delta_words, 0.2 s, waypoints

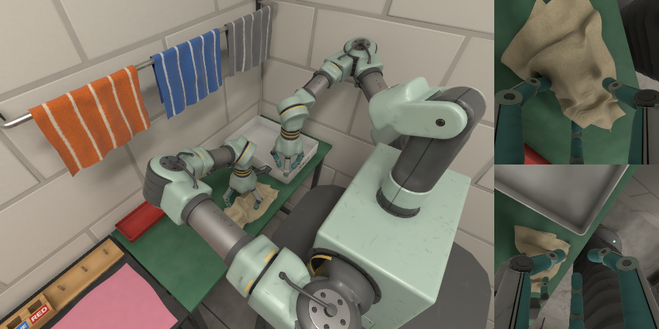R 119 681 642, 0 100 0, 78 0 -63, 39, tips 0 -28 146, 23 14 147, -24 14 146. L -32 766 569, 0 100 0, 80 0 -60, 84, tips 0 50 147, 43 -25 147, -43 -25 147. Base. Camera 1625, -2 72 70, 100 3 0

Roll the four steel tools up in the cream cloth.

R right 0 open 1t500500500i500500500m500500500 L right 2 near 2 open 11t500505500i505497500m495496500 B500500500
